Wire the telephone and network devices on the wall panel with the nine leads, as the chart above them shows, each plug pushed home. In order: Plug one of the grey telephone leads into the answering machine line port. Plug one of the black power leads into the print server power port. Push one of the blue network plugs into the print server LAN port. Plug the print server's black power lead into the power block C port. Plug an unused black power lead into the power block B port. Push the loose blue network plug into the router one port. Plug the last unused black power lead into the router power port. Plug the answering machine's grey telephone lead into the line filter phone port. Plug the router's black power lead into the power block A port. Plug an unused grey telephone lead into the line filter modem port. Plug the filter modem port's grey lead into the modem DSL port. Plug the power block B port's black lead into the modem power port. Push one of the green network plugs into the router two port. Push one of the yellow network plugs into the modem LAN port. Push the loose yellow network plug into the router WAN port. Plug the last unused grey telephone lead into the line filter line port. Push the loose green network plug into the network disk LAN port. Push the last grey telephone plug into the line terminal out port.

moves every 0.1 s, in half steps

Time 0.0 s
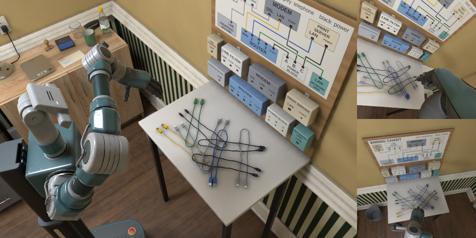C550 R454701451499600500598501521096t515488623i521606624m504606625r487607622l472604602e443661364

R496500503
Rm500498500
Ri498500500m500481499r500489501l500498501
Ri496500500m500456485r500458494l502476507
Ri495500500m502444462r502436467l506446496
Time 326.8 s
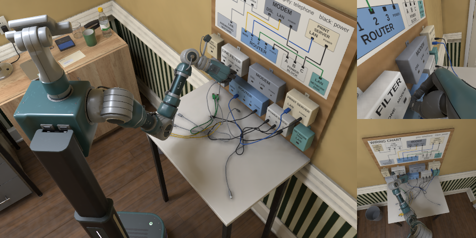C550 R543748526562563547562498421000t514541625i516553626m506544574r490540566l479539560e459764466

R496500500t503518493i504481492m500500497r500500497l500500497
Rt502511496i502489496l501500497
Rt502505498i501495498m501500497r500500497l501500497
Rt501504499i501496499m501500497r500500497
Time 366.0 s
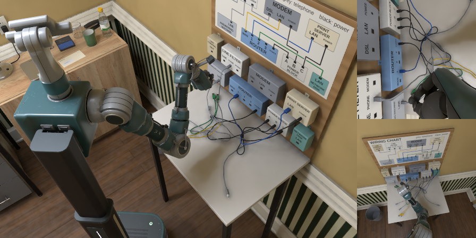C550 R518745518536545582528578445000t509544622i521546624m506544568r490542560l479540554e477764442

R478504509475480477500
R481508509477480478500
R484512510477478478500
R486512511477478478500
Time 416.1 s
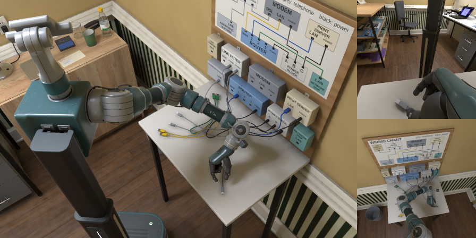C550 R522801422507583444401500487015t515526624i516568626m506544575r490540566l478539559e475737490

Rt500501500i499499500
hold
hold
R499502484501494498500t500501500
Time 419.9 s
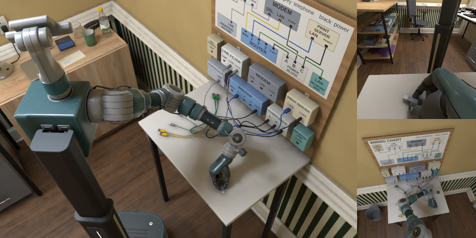C550 R523809417514583446403501476001t515536623i516559624m506545563r490541557l478541552e473743487

R498474499e507486508
R496460498t502509497r500502499e505480513
R496464498i502490497e504484511
R496480498t502510497
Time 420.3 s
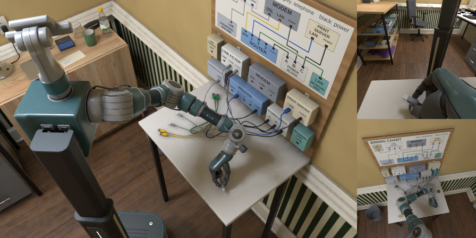C550 R523803417514583446403501476001t515536623i516559625m506545563r490543556l478542551e473740489

hold
Ri501489496
hold
R500488500t502511497i502488496
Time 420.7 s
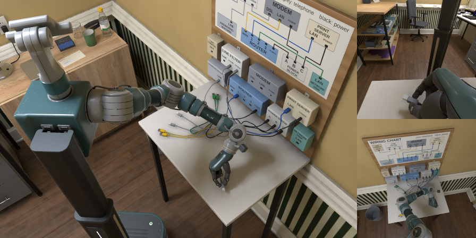C550 R523802417514583446403501476000t515536623i516559625m506545562r490543556l478542551e473739490

R499470506
R501448516t502512496i502487496
R502430528t502513495i502487495
R507418541t502514496i502486495e499456530
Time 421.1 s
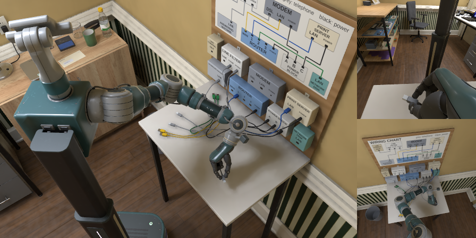C550 R524791422514583446403501476000t515537623i516559625m506545562r490543556l478542551e472735493

R509414555t502515495i502484494e497450534
R510416564501494503500t503517494i503482493e491450533
R510422564504484506500e485454533
R508432559506476510500e479458530
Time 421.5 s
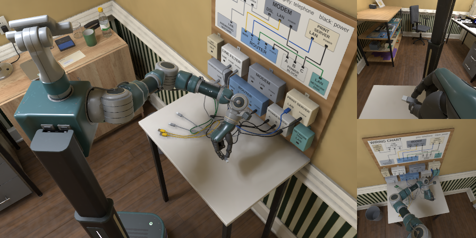C550 R527774435516585449405499468000t515537624i519558625m506545562r490543556l478542551e469724501

R507444552509468513500i501483493e479464526
R508454544509464513500
R507460541510464511500
R505466540510464511500
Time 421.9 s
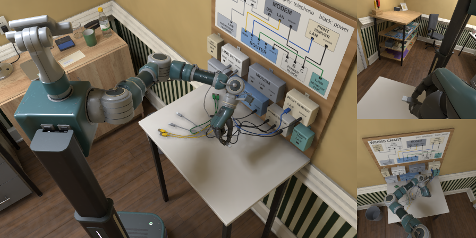C550 R528766444519589458415494448000t515537624i517558625m506545562r490543556l478542551e463717506

R506468538509464509500t505517493
R507472537507462508500
R505474536508462506500e468476516
R505476536508462506500e471472515
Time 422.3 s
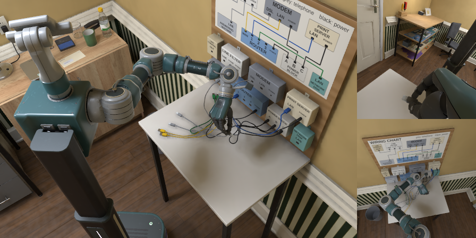C550 R531759454523593471435493425000t516537623i517558625m506545562r490543556l478542551e456713510

R505476536509462504500
R506478534507462503500
R506478534506462501500
R508480535506460501500
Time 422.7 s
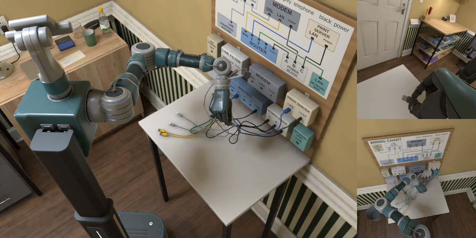C550 R532755461527595481455495411000t516537623i517558625m506545562r490543556l478542551e449708513

R508482535506460501500e467480509
R508482535505460498500e470476508
R505484536506462496500e466484506
R507484537504462495500e467488504
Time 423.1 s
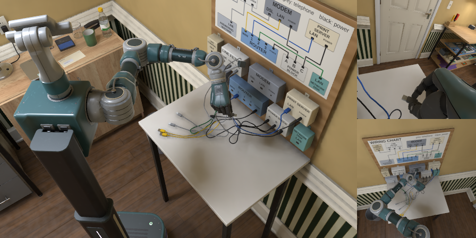C550 R535752471531595495485500401000t516537623i517558625m506545562r490543556l478542551e441704515

R507484537504462495500
R507484537505462494500
R509484537505462494500
R510484540504460491500
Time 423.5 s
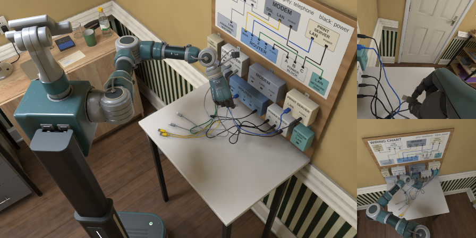C550 R537748480534594507513503401000t516537623i517558625m506545562r490543556l478542551e434701515

R510486540502462490500
R511486543503462488500e475476501
R512486545503462488500e486448502
R515486547502462486500
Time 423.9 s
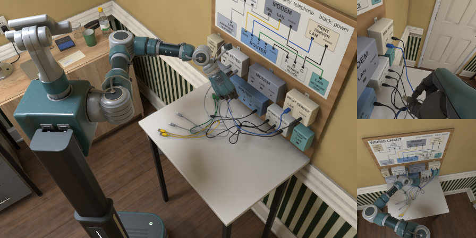C550 R540746490538591519540502409000t516537623i517558625m506545562r490543556l478542551e429695515

R520488551502464486500
R526496548502466486500t505517494
R533506542501470487500
R537514533501480489500
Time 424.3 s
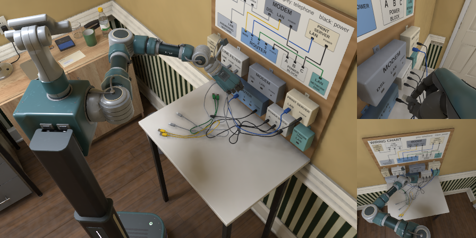C550 R547746500540587529560498420000t518537624i517558625m506545562r490543556l478542551e429693516

R536512528501488494500
R528508520
R522504515
R512500508
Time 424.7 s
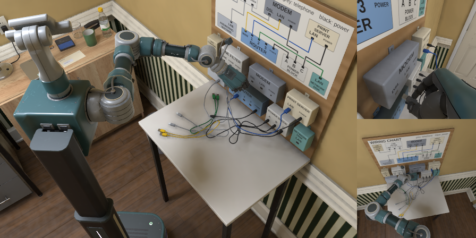C550 R553748505541586530563497422000t518537624i517558625m506545562r490543556l478542551e434695516

R504498502
hold
hold
Rt502517494
hold
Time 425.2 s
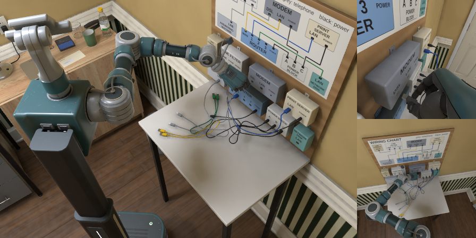C550 R554748505541586530563497422000t518537624i517558625m506545562r490543556l478542551e435696516

R499498497
hold
hold
hold
R499500497507496494500e506482501
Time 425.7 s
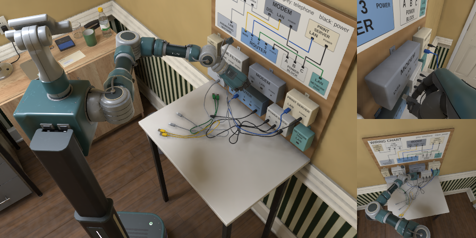C550 R554748505541586531563497423000t518537624i517558625m506545562r490543556l478542551e435696516

R500502496513494491500e513458501
R500504496517494488500e518446500
R500504496515494487500e516454499
R503502499t501517494e519468498
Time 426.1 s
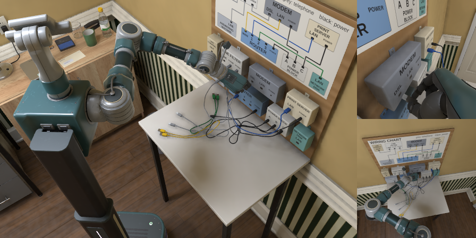C550 R555749505546578541567500425000t518537624i517558625m506545562r490543556l478542551e437686516

R504498502e519478498
R504498502
hold
hold
hold
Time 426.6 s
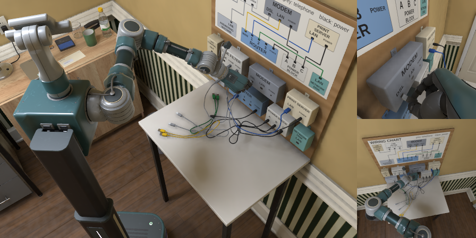C550 R556749506546578541567500425000t517537624i517558625m506545562r490543556l478542551e439683515

hold
R497496496496502509500e526450492
R500492500491502515500e534438489
R504488502489502519500e530466492
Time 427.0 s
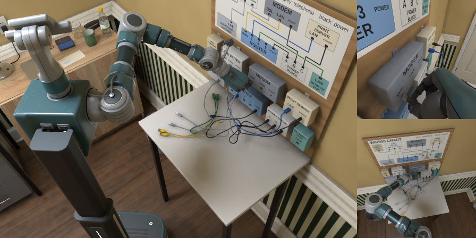C550 R556748506541583538566502425000t517537624i517558625m506545562r490543556l478542551e443675514

R501492498488504521500e516504499
R499492497491504514500e511510501
R497494496
hold
